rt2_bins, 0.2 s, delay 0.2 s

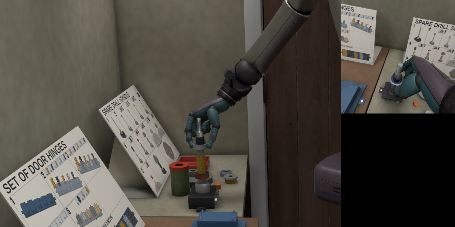R 494 183 170, -25 39 -88, 84 54 0, 19, tips 15 24 124, 15 72 125, 6 44 66, -10 40 59, -21 40 54. Base. Camera -562 1080 559, 78 -59 -21, -61 -79 -7

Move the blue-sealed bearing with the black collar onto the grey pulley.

0 130 127 165 128 128 130 244 128 128 128 128 128 128 128 129 128 127 129 127 128 128 128 128 128 128
